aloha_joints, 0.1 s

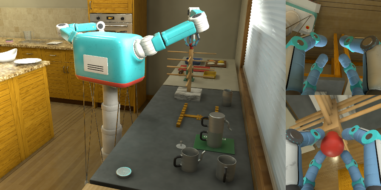R joints 107 78 -88 91 -66 97 86, 461 -363 384, 0 0 -100, -63 78 0, 38, tips 0 -26 123, 25 0 123, 0 25 123, -25 0 123. L joints 59 89 -44 126 -77 95 118, 347 360 271, 1 0 -100, 41 91 0, 29, tips 0 21 123, 21 0 123, 0 -21 123, -21 0 124. Torso joints 540. Base. Camera -1293 -1088 664, 79 51 -33, 54 -84 0
[1.032, 1.561, -0.764, 2.195, -1.350, 1.654, 2.065, 0.23, 0.000, 0.021, 0.123, 0.021, 0.000, 0.123, 0.000, -0.021, 0.123, -0.021, 0.000, 0.124, 1.875, 1.353, -1.535, 1.584, -1.159, 1.698, 1.500, 0.30, 0.000, -0.026, 0.123, 0.025, 0.000, 0.123, 0.000, 0.025, 0.123, -0.025, 0.000, 0.123, 0.540, 0.000, 0.000, 0.000]

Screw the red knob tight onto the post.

[1.032, 1.561, -0.764, 2.195, -1.350, 1.654, 2.065, 0.23, 0.000, 0.021, 0.123, 0.022, 0.000, 0.123, 0.000, -0.021, 0.123, -0.021, 0.000, 0.124, 1.833, 1.352, -1.474, 1.585, -1.179, 1.721, 1.049, 0.30, 0.000, -0.026, 0.123, 0.024, 0.000, 0.123, 0.000, 0.026, 0.123, -0.025, 0.000, 0.123, 0.540, 0.000, 0.000, 0.001]
